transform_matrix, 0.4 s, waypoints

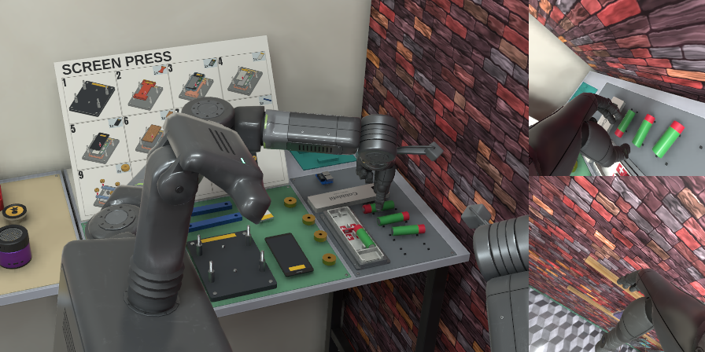R 537 -171 242, 0 0 -100, 100 0 0, 96, tips 15 -12 123, 21 106 124, 4 106 125, -13 107 122, -28 104 102. L 619 443 60, 0 1 -100, -50 -87 -1, 42, tips 15 -18 124, 24 -76 125, 6 -76 125, -10 -41 66, -22 -39 60. Base. Camera -88 -788 1017, 29 78 -55, 94 -34 1
right matrix: 0.000 1.000 -0.002 0.537 1.000 0.000 -0.002 -0.171 -0.002 -0.002 -1.000 0.242; gripper: 0.096; thumb: 0.015 -0.012 0.123; index: 0.021 0.106 0.124; middle: 0.004 0.106 0.125; ring: -0.013 0.107 0.122; little: -0.028 0.104 0.102
left matrix: 0.867 -0.499 0.005 0.619 -0.499 -0.867 0.010 0.443 -0.001 -0.012 -1.000 0.060; gripper: 0.042; thumb: 0.015 -0.018 0.124; index: 0.024 -0.076 0.125; middle: 0.006 -0.076 0.125; ring: -0.010 -0.041 0.066; little: -0.022 -0.039 0.060
base: 0.000 0.000 0.000

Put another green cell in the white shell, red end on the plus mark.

right matrix: 0.000 1.000 -0.003 0.537 1.000 0.000 -0.002 -0.171 -0.002 -0.003 -1.000 0.242
left matrix: 0.998 -0.063 -0.002 0.633 -0.063 -0.998 -0.001 0.469 -0.002 0.001 -1.000 0.043; ring: -0.010 -0.040 0.065; little: -0.021 -0.039 0.059
